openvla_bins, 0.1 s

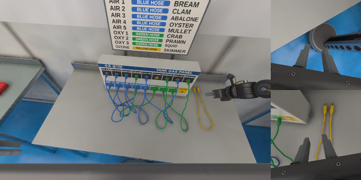R 464 26 768, -25 11 96, 96 -12 26, 30. L -490 242 510, 54 41 74, 59 44 -67, 30. Base. Head 0 54. Camera 789, 0 -58 -81

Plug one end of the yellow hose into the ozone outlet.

127 118 147 128 138 135 69 128 128 128 128 128 128 70 128 128 128 128 128
